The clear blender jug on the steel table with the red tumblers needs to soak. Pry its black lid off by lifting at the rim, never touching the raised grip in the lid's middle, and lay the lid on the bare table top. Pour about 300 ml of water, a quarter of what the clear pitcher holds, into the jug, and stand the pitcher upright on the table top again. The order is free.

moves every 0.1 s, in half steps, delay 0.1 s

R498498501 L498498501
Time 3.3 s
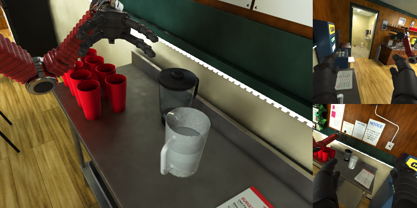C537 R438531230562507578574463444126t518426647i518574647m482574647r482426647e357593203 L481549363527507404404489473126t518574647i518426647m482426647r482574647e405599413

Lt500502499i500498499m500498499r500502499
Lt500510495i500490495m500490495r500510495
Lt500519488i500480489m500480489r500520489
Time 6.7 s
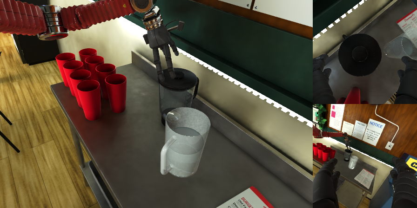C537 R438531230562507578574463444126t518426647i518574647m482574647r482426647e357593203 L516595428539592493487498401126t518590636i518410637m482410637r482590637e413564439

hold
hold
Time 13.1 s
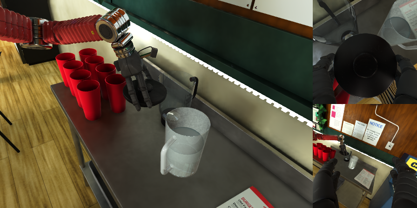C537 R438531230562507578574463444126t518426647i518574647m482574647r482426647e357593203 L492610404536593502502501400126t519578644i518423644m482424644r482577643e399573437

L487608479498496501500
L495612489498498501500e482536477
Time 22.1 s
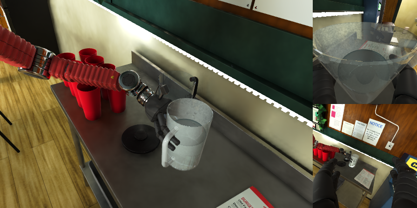C537 R439531230562507578574463444126t518426647i518574647m482574647r482426647e357593203 L526621374574535443439500421120t518566648i518430646m482433646r482564647e401592423

L473474513496492502500
L465468521494488502500
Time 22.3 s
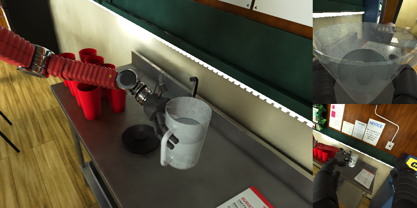C537 R439531230562507578574463444126t518426647i518574647m482574647r482426647e357593203 L523620375576535444441498419120t518566648i518430646m482433646r482564647e398591424

L454456530490484506500
L446450538487482510500
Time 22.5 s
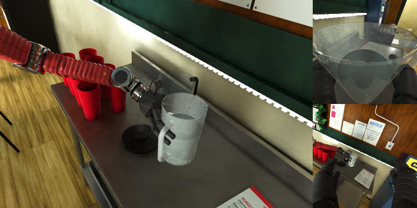C537 R439531230562507578575463444126t518426647i518574647m482574647r482426647e357593203 L519617378578535448446495416120t518566648i518430646m482433646r482564647e393588427

L442440544481480512500i499538505
L443436546478478514500
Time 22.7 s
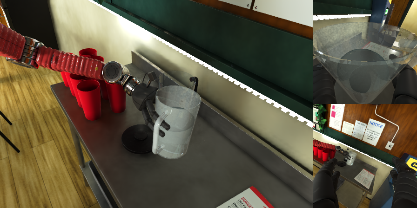C537 R439531230562507578574463444126t518426647i518574647m482574647r482426647e357593203 L514612383580535451452487413120t518566648i518430646m482433646r482564647e387585430

L450436545476478515500
L458442544475482517500
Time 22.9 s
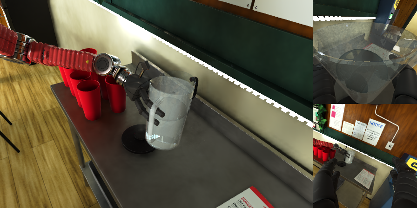C537 R439531230562507578574463444126t518426647i518574647m482574647r482426647e357593203 L509606388582536455461478411120t518566648i518430646m482433646r482563647e380583431

L472450542473486518500
L484460539470490517500
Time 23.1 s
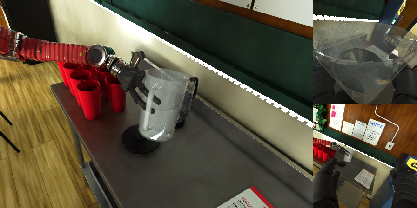C537 R438531230562507578574463444126t518426647i518574647m482574647r482426647e357593203 L506602391582537456466470411120t518565648i518429646m482433646r482563647e377582431

L491466536470492517500t501466502i499538505m499561496
L499472533470496517500
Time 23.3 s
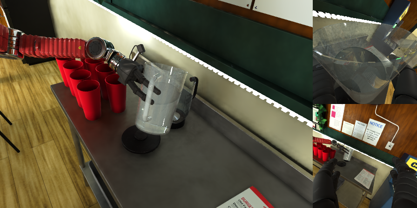C537 R439531230562507578574463444126t518426647i518574647m482574647r482426647e357593203 L505599396581538454472456415120t518565648i518429646m482432646r482563647e375580433

L503476527473498513500
L505480522476498510500
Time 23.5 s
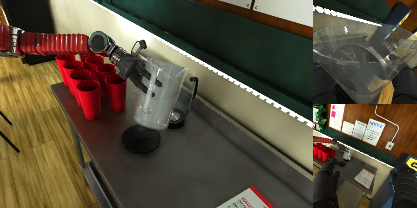C537 R438531230562507578574463444126t518426647i518574647m482574647r482426647e357593203 L505597398579538452475448418120t518565648i518429646m482432646r482562647e376579433

L504484514482500508500
L501488508489500505500
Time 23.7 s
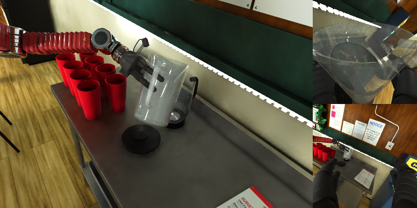C537 R439531230562507578574463444126t518426647i518574647m482574647r482426647e357593203 L506596401578537449477441423120t518564648i518428646m482432646r482562648e378580433

L498490505494500502500
hold
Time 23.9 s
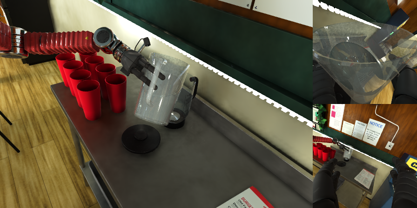C537 R439531230562507578574463444126t518426647i518574647m482574647r482426647e357593203 L506596401578536449478439424120t518564648i518428646m482432646r482562648e378580433

L496490500496500502500
hold
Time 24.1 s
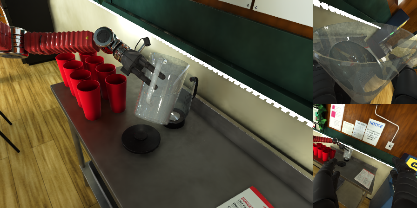C537 R439531230562507578574463444126t518426647i518574647m482574647r482426647e357593203 L506596401578536448478439424120t518564648i518428646m482432646r482562648e378580433

Li499538505r499445495
hold
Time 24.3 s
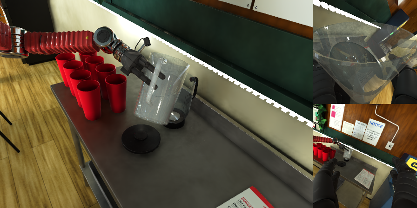C537 R439531230562507578574463444126t518426647i518574647m482574647r482426647e357593203 L506596401577536448478439424120t518564648i518428646m482432646r482562648e378580433

Li499538505m499563495r499445495
L499488503494500500500
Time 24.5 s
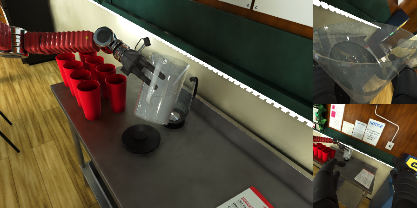C537 R439531230562507578574463444126t518426647i518574647m482574647r482426647e357593203 L506596401577537448478439424120t518564648i518428645m482432646r482562648e378580433

L502484504486500504500
L504480509479500507500
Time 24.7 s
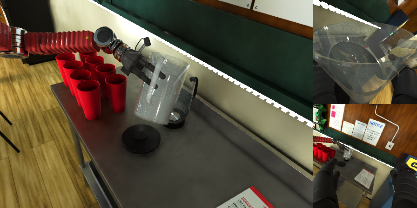C537 R439531230562507578574463444126t518426647i518574647m482574647r482426647e357593203 L507596401577536448478437425120t518564648i518428645m482431646r482562648e379580433

L505478513476500510500
L504480516475500513500t500466501i500554504m500562494r500445493
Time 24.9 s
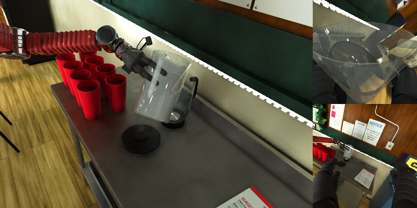C537 R439531230562507578574463444126t518426647i518574647m482574647r482426647e357593203 L508594402576534445480431430120t518564648i518428645m482431646r482562648e380580433

L504480516475500513500t500464499i500556504
L504482514475500513500
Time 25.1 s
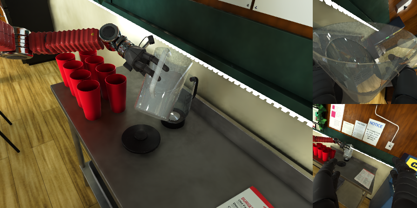C537 R439531230562507578574463444126t518426647i518574647m482574647r482426647e357593203 L508593404575533442483425436119t518564648i518428645m482431646r482562648e382580433

L504482514475500513500
L503484512477500512500t500464500m500563494r500444492
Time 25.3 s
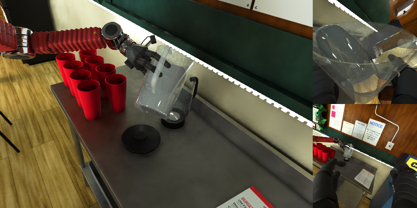C537 R439531230562507578574463444126t518426647i518574647m482574647r482426647e357593203 L509592405573531440487419443119t518563648i518428645m482431645r482561648e383580433

L500486506480498509500
L499486503483500507500
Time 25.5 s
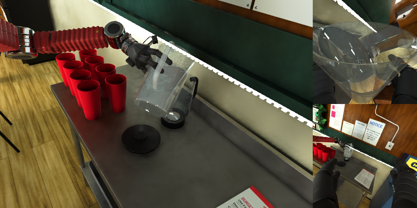C537 R439531230562507578574463444126t518426647i518574647m482574647r482426647e357593203 L510591406572529437490415448119t518563648i518428645m482431645r482561648e385580433

L496488502487500505500
L496488502491500504500
